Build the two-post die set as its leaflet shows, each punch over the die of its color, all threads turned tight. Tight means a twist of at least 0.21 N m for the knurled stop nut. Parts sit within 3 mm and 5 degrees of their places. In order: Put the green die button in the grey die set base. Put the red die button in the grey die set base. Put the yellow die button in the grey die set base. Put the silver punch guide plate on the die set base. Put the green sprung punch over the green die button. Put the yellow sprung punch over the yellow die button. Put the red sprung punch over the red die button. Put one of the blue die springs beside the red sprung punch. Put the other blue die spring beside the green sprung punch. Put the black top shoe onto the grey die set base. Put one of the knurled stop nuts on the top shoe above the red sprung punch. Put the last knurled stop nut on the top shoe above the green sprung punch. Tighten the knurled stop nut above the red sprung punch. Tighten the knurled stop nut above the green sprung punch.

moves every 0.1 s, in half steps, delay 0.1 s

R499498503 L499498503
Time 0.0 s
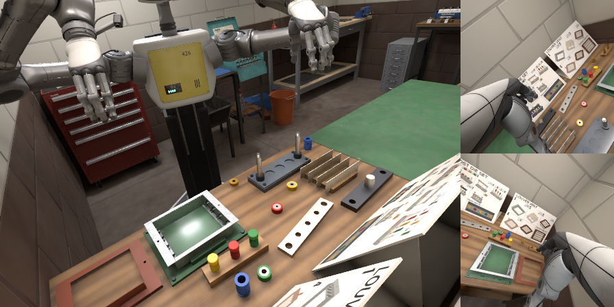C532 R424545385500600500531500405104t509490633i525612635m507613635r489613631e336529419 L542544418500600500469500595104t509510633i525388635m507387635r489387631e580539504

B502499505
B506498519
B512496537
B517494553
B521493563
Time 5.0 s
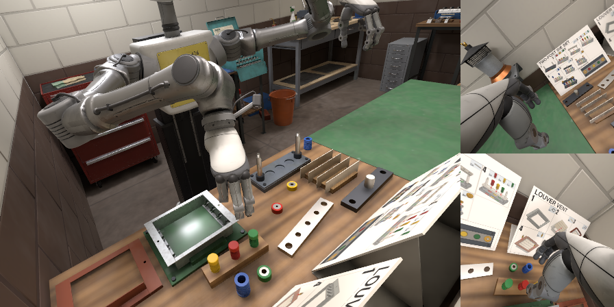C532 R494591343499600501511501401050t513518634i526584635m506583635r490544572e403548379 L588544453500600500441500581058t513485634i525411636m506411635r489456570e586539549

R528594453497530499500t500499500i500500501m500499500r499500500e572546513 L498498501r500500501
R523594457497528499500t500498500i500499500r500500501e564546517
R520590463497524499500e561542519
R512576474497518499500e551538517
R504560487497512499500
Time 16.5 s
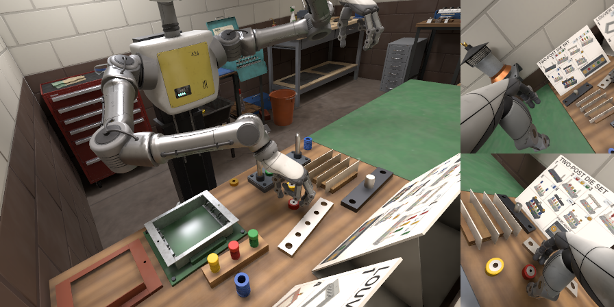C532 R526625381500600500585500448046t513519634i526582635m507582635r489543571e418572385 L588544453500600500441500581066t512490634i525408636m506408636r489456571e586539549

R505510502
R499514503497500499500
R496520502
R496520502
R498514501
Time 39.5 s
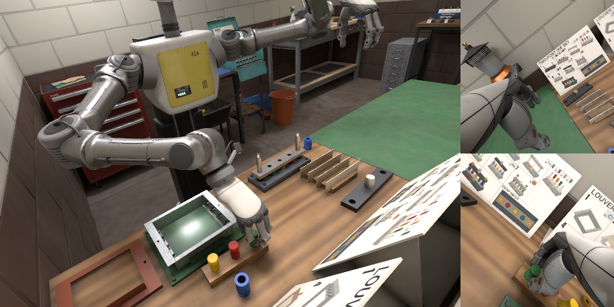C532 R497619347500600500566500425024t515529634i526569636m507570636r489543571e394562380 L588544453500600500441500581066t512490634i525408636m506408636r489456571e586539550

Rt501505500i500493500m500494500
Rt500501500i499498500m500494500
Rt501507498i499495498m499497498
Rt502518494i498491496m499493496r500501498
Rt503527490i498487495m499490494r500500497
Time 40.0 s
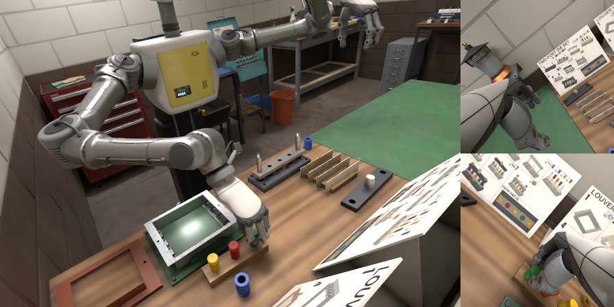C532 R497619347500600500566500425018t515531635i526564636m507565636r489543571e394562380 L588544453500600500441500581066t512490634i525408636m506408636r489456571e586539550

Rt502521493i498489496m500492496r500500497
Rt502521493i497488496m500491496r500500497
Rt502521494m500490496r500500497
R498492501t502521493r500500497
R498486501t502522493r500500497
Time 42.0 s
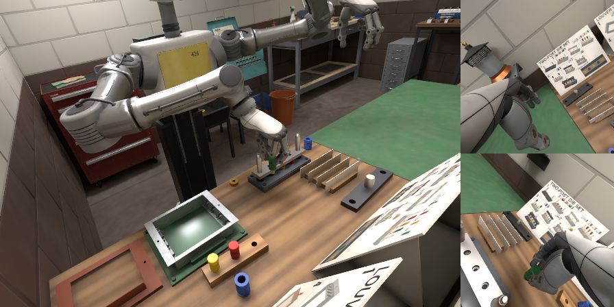C532 R516599398500600500585500448015t516533634i526564636m507565635r489546560e411553380 L588544453500600500441500581066t512490634i525408636m506408636r489456571e586539549

R495520597500486500500t501528490
R488534566503490501500t501528490
R490532534503492501500t501528489
R493520513t501528489
Rt501527490
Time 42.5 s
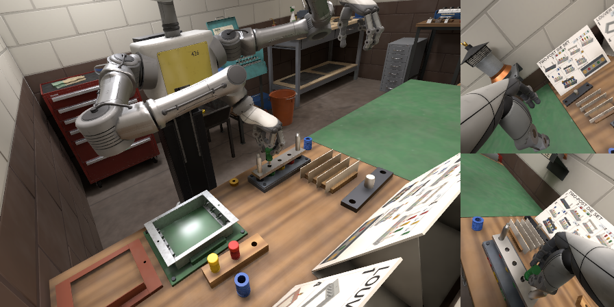C532 R516606416500600500590500457015t516533634i526564636m507565635r489546560e417558382 L588544453500600500441500581066t512490634i525408636m506408636r489456571e586539549

R497498499t501527490
Rt501527490
Rt501527490
Rt501527490
Rt501527490
R497498499t500527490
Rt500527490
Rt500527490
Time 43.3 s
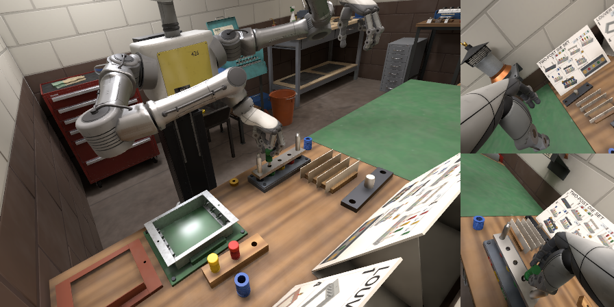C532 R516606415500600500590501457015t516533634i526564636m507565635r489546560e417558382 L588544453500600500441500581066t512490634i525408636m506408636r489456571e586539549

R496498502499500498500t500527490
Rt500527490
Rt500527490
R496500500504500498500t500527490
R496508500505500497500t500527490
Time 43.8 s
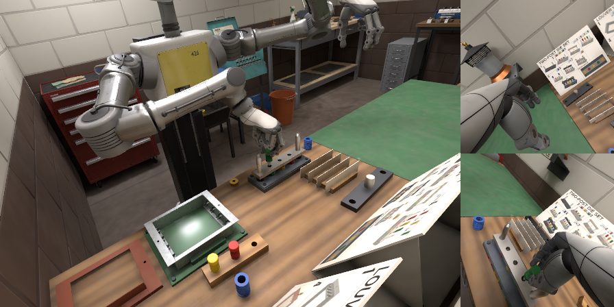C532 R516606415500600500590500457015t516533634i526564636m507565635r489546560e417558382 L588544453500600500441500581066t512490634i525408636m506408636r489456571e586539549

R496516500t500527490
R497522499t500527490
R498522501t500527490
R498516501t500527490
Rt499527490
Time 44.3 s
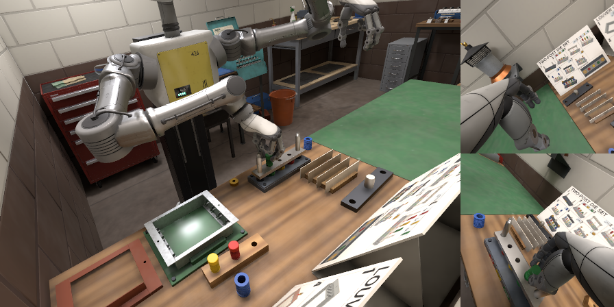C532 R516611415501600502590500457015t516533634i526564636m507565635r489546560e415562382 L588544453500600500441500581066t512490634i525408636m506408636r489456571e586539549

Rt499527490
Rt499527490
R496498502t499527490
Rt499527490
Rt499527490
R496498502t499527490
Rt499527490
Rt499527490
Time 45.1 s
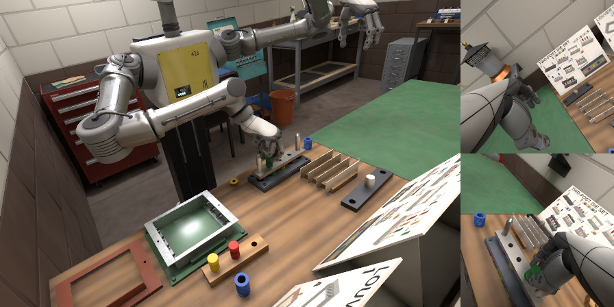C532 R515612415501600502590500457015t516533634i526564636m507565635r489546560e415562382 L588544453500600500441500581066t512490634i525408636m506408636r489456571e586539549

Rt499527490
Rt499527490
Rt499521493i498488496m500491496
R498500501t499507498i499496499m500497499
Rt500499500i500501500m500501500
hold
Ri500501500m500501500
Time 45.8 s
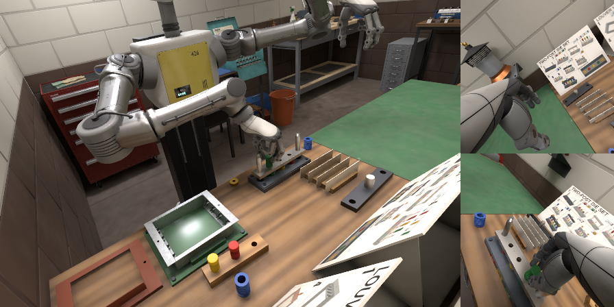C532 R515612415501600502590500457018t515531634i526565636m507566635r489546560e415562382 L588544453500600500441500581066t512490634i525408636m506408636r489456571e586539549

R496498502t500500499i500501500m500501500
R496492502t500498500i499503500m500503500
R496476500t499494500i500509499m500507500r500499503
R489456496t499491500i499512499m500511500r500498506
R466442481500504500500t499493500r500497507
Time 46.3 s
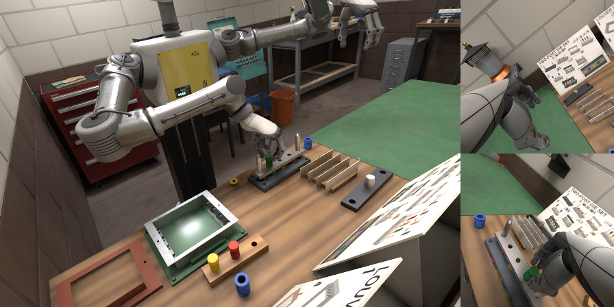C532 R515609415501600503590500457027t515528634i526571636m507571635r489546562e415561382 L588544453500600500441500581066t512490634i525408636m506408636r489456571e586539549

R445436461498508501500t500497500i500505500m500505500r500498507
R431446438498512501500r500499505
R428460420500512500500t500501500
R433476406501514502500r500500502e413490496
R440488398501514502500e425494502
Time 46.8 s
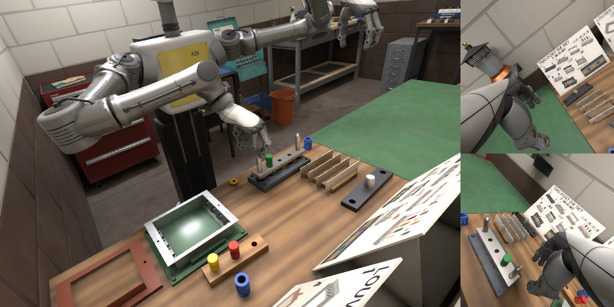C532 R501596401502600502587500450039t514523634i526578635m507578635r489543570e400552379 L588544453500600500441500581066t512490634i525408636m506408636r489456571e586539549

R445496395499514503500
R451502393498516501500
R454506391498516501500
R458514389498516501500
R461520390498516501500
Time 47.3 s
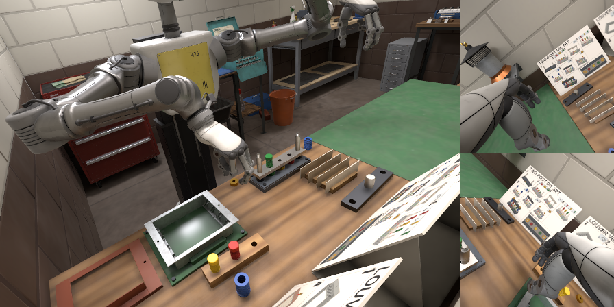C532 R488597373500600502579501439039t514523634i526578635m507578635r489543571e382550380 L588544453500600500441500581066t512490634i525408636m506408636r489456571e586539549

R462524392497516499500
R462532394497514499500
R463536395497514499500
R462544403498512501500
R465546412498512501500
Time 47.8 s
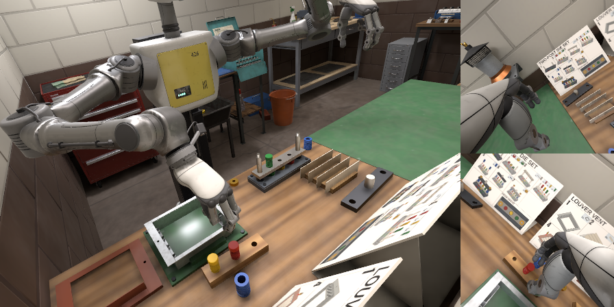C532 R479605345500600501570501429039t514523634i526578635m507578635r489543571e376553381 L588544453500600500441500581066t512490634i525408636m506408636r489456571e586539549

R471542438
R480532465497506499500
R491518487
R496506497
hold
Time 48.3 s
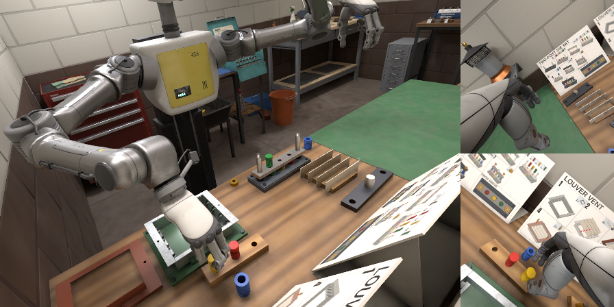C532 R474613333500600501566500425039t514523634i526578635m507578635r489543571e375557382 L588544453500600500441500581066t512490634i525408636m506408636r489456571e586539549

hold
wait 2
R501496502
R502496504
hold
hold
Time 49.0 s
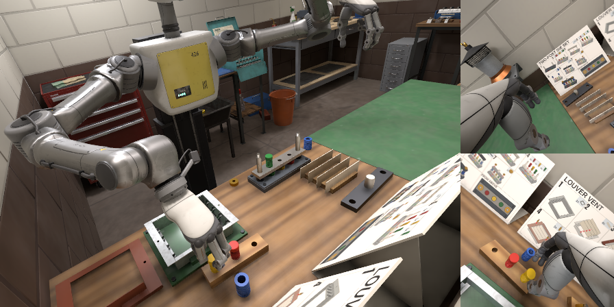C532 R474613333500600500566500425039t514523634i526578635m507578635r489543571e375557382 L588544453500600500441500581066t512490634i525408636m506408636r489456571e586539549

hold
R498510501t500503500i500496500m500496500
R498522501t501505500i500495500m500495500
R498528501i500495500m500495500
R498524501t501504500i500495500m500495500
R499514503t501503500i500495500m500495500
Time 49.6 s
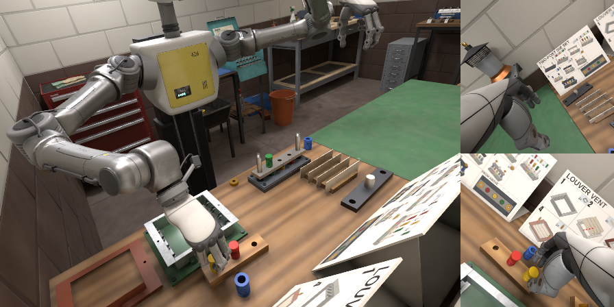C532 R474617333500600500566500425030t515528634i526574635m507574635r489543571e376559382 L588544453500600500441500581066t512490634i525408636m506408636r489456571e586539549

R499504503t501503500i500495500m500495500
Rt501504500i500495500m500494500
Ri500495500m500494500
Rt501504500i500495500m500497500
Rt500499500i500494500m500500499
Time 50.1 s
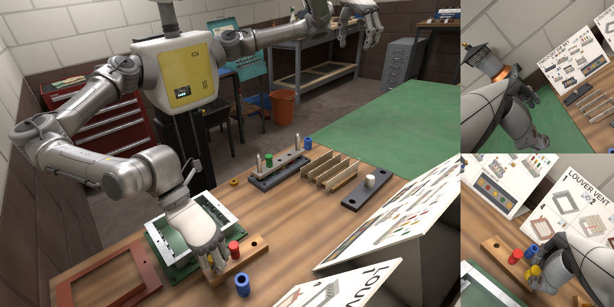C532 R474619333500600500566500425019t515531634i526567636m507567636r489543571e376560382 L588544453500600500441500581066t512490634i525408636m506408636r489456571e586539549

Rt500505499i499497499m500496498
Rt501516495i498493497m499491496r500501498
R498496501t502522493i498492496m499488496r500500497
R499488503t502521493m499490496r500500497
R499474503t502520494i499491497r500500497
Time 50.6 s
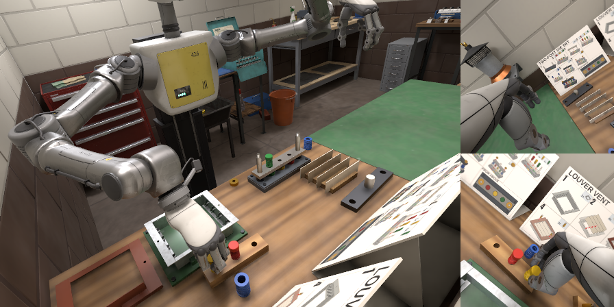C532 R474619333500600500566500425016t516532634i525564635m506565635r489544569e376560382 L588544453500600500441500581066t512490634i525408636m506408636r489456571e586539549

R500460504t502519494m500490496r500500497
R504444513t501519494r500500497
R513432525t502522493i497489496m500489495r500500497
R530432550t502525491i497488495m499487494r500501497
R544438574t502527490i497487495m499486493r500501497
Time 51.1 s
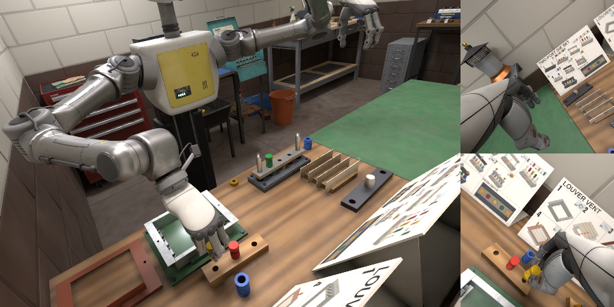C532 R475608335500600500566500425016t516533634i526564635m507565636r489543565e375555381 L588544453500600500441500581066t512490634i525408636m506408636r489456571e586539549

R554448589t502527490r500501497
R555454593t502527490r500501498
R557462597t502527490m500487494
R557466597t502527490r500502499
R558472598t502527490
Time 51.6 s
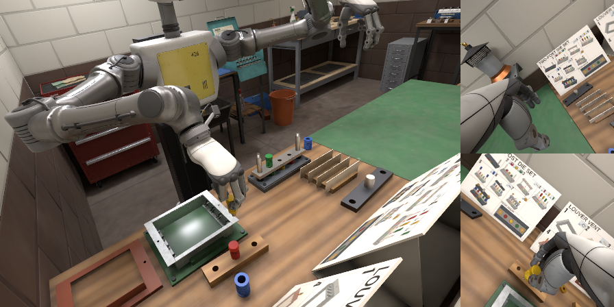C532 R489596356500600500566500425015t516533634i526564635m506564635r489545561e384548380 L588544453500600500441500581066t512490634i525408636m506408636r489456571e586539549

R558476598t502527490e572500496
R556478599t502527490
R556480599t502527490
R555488600t501527490
R555492600t501527490
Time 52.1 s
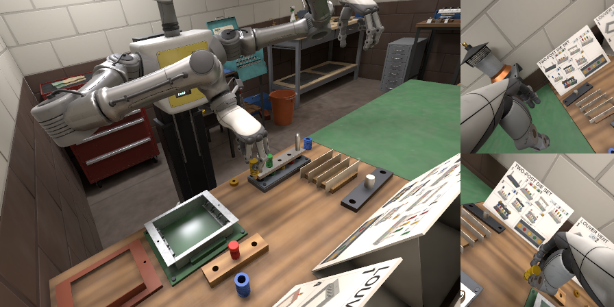C532 R504590382500600500566500425015t516533634i526564635m506564635r489547560e402546379 L588544453500600500441500581066t512490634i525408636m506408636r489456571e586539550

R555498602t501527490
R554506603t501527490
R552518599t501527490
R547530595t501527490e589526529
R537550582t501527490
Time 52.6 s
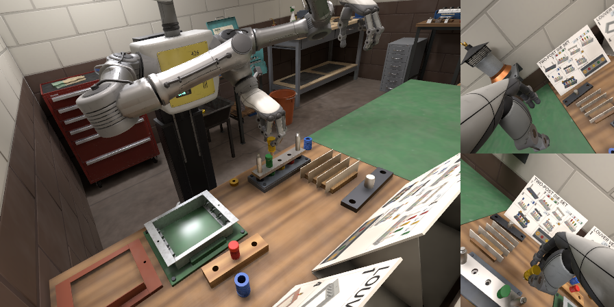C532 R518591408500600500566500425015t516533634i526564635m506564635r489547560e425546383 L588544453500600500441500581066t512490634i525408636m506408636r489456571e586539550

R527564567t501527490
R513560540t501527490
R503544519t501527490
R497522504t501527490
R496506502t500527490
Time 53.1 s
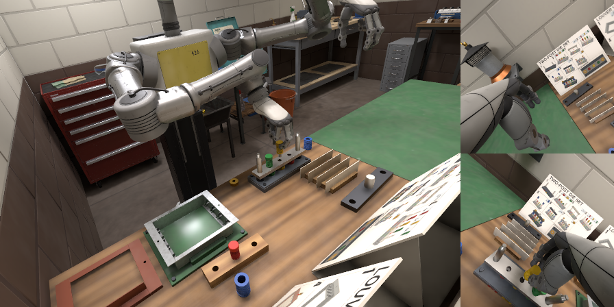C532 R525605422500600500566500425015t516533634i526564635m506564635r489547560e438554389 L588544453500600500441500581066t512490634i525408636m506408636r489456571e586538550

Rt500527490
Rt500527490
Rt500527490
Rt500527490
R495498498t500527489
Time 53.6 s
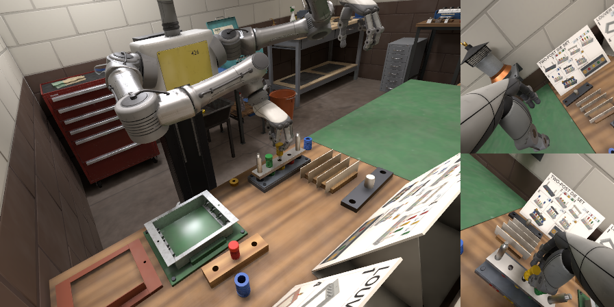C532 R525606422500600500566500425015t516533634i526564635m506564635r489547560e438555389 L588544453500600500441500581066t512490634i525408636m506408636r489456571e586538550

R494498496t500527489
Rt500527490
Rt500527490
Rt499527490
Rt499527490
R496498502t499527490
R497500504497500499500t499527490
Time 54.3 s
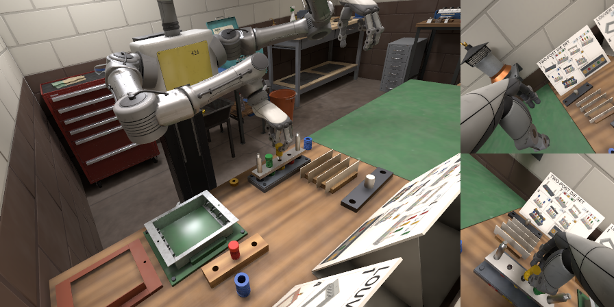C532 R525606422500600500566500425015t516533634i526564635m506564635r489547560e437555389 L588544453500600500441500581066t512490634i525408636m506408636r489456571e586538550

R497508504t499527490
R499516503t499527490
R498520501t499527490
R496522500t499527490
R496516500t499527490
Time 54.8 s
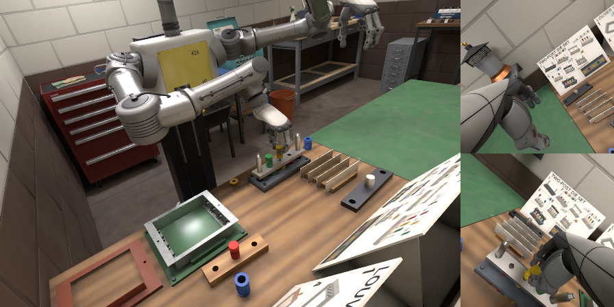C532 R525609422500600499566499425015t516533634i526564635m506564635r489547560e437557389 L588544453500600500441500581066t512490634i525408636m506408636r489456571e586538550

Rt499527490
Rt499527490
Rt498527490
Rt498527490i498486495
R496500502t499514496i499493498m500493498
Rt500499500i499500500m500499500
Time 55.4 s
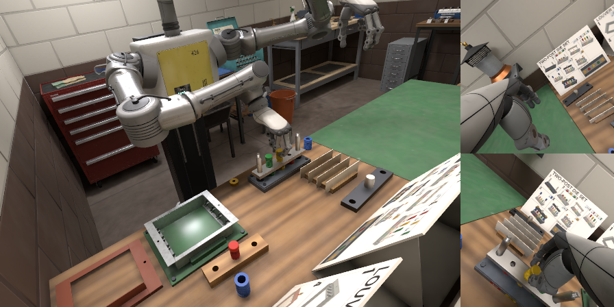C532 R525612422500600499566499425015t516533634i526564635m506564635r489547560e437558389 L588544453500600500441500581066t512490634i525408636m506408636r489456571e586538550

Ri499501500m500501500
R497500499
Rt500500499i500501500m500501500
R497496499i500501500m500501500
R496488500t499496500i500506500m500505500
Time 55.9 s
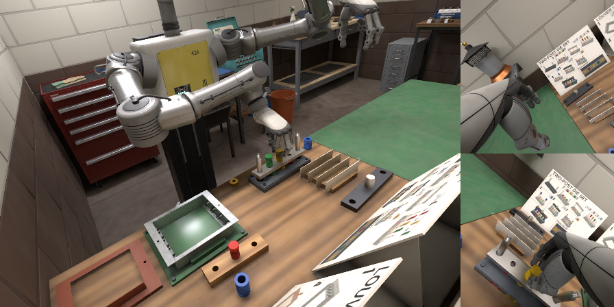C532 R525612422500600499566499425020t515531634i526566635m506566636r489547560e437558389 L588544453500600500441500581066t512490634i525408636m506408636r489456571e586538550

R497476499t499492500i500511499m500512499r500498505
R491464487t498491501i500511500r500497507
R483458466t499495500i500507500r500498508e472484485
R472456440t500499500m501502500r500499506
R463458413t500501500
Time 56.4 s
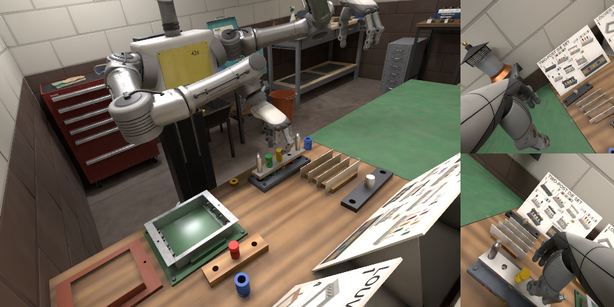C532 R523605417500600499566499425040t514522634i526578635m506578635r489544568e435554387 L588544453500600500441500581066t512490634i525408636m506408636r489456571e586538550

R456462399r500500502
R452474394r500500501
R450482395r500500501
R450490395
R449498394e423506489
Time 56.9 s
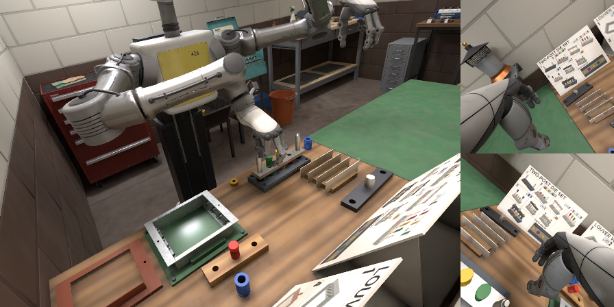C532 R512598391500600499566499425039t514523634i526578635m507578635r489544571e415549381 L588544453500600500441500581066t512490634i525408636m506408636r489456571e586539549

R448504392e428514494
R447512394
R446516397500500500500
R445524400
R446528402
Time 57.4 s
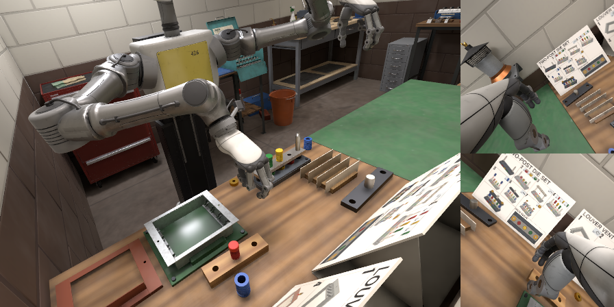C532 R499600364500600500567500425039t514523634i526578635m507578635r489544571e396550379 L588544453500600500441500581066t512490634i525408636m506408636r489456571e586539550

R446536406
R445542411
R453542429
R466536454
R480524479500500500500
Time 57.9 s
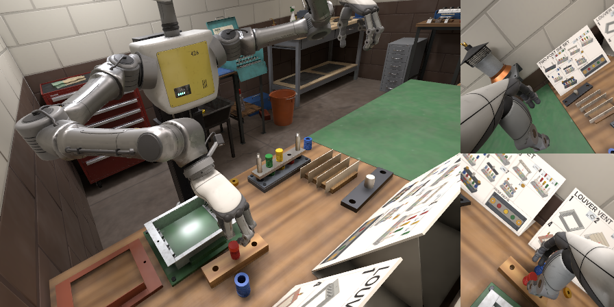C532 R487610342500600500566500425039t514523634i526578635m507578635r489544571e385554380 L588544453500600500441500581066t512490634i525408636m506408636r489456571e586539550

R492510493
hold
hold
hold
hold
hold
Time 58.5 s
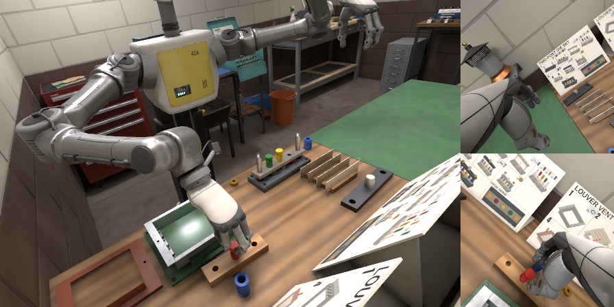C532 R485613340500600500567500425039t514523634i526578635m507578635r489544571e384556380 L588544453500600500441500581066t512490634i525408636m506408636r489456571e586539550

R500498504
hold
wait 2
R499510503t500503500i500497500m500497500
R499524503t501505500i500495500m500496500
R499530503m500496500
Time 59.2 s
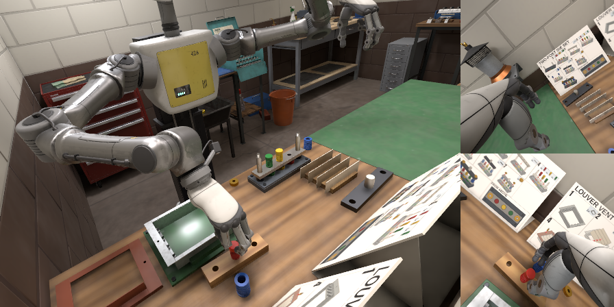C532 R486613340500600500567500425038t514524634i526578635m507578635r489544571e384556380 L588544453500600500441500581066t512490634i525408636m506408636r489456571e586539550

R498524501t501504500i500495500m500496500
R498514501t501503500i500495500m500496500
Rt501503500i500495500m500496500
Rt501503500i500495500m500496500
Rt501503500i500495500m500496500
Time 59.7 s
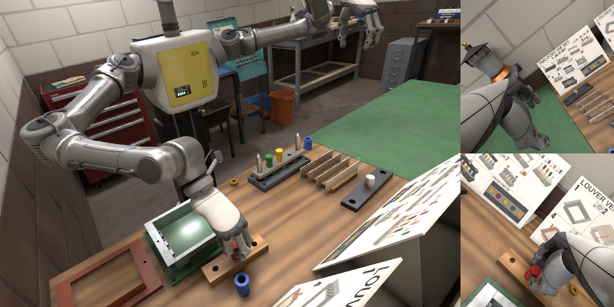C532 R486619340500600500567500425024t515530634i526570635m507571635r489544571e384559381 L588544453500600500441500581066t512490634i525408636m506408636r489456571e586539550

Rt501503500i500495500m500496500
Rt501504500i500495500m500496500
Rt500501500i500499500m499500500
Rt501511497i499495498m499496498r500500499
R499494503t502522493i498491496m499491496r500500497
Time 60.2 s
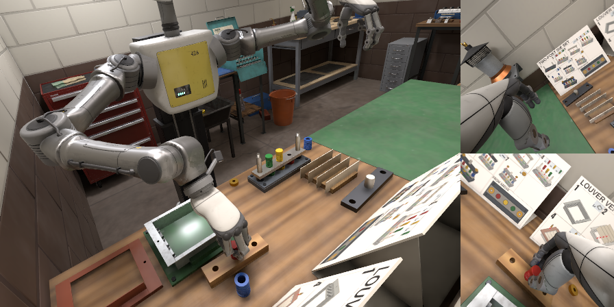C532 R486619340500600500567500425019t515531635i526565636m507567635r489544571e384559381 L588544453500600500441500581066t512490634i525408636m506408636r489456571e586539550

R499488503t503528489i497486494m500488494
R498474501t502526490r500500497
R499464503t502526490i497485495m500487495r500500497
R503464514t502526491r500500497
R513472531t502526490r500500497
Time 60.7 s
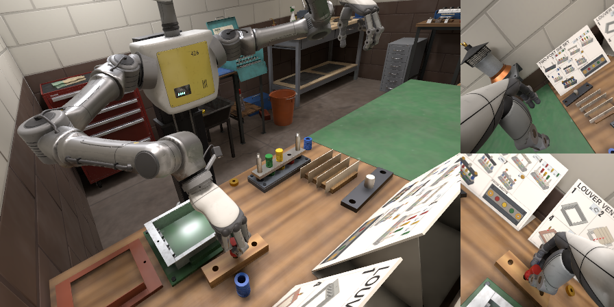C532 R486614340500600500566500425015t516534634i526565635m507566635r489544567e384556380 L588544453500600500441500581066t512490634i525408636m506408636r489456571e586539550

R530480555t502526490m499487494r500501497
R547484577t502526490r500501497
R560484593t502526490r500501497
R564482597t502526490
R567484598t502526490r500501498
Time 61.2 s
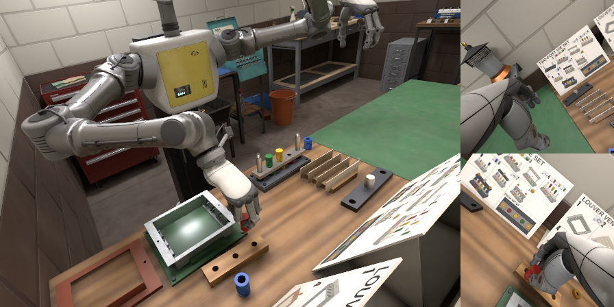C532 R497610357500600500566500425015t516534634i526565636m506566635r489545562e393554379 L588544453500600500441500581066t512490634i525408636m506408636r489456571e586539550

R566486597t502526490e577508502
R569486597t502526490r500501499
R566486597t502526490
R564486597t502526490
R562488601t501526490
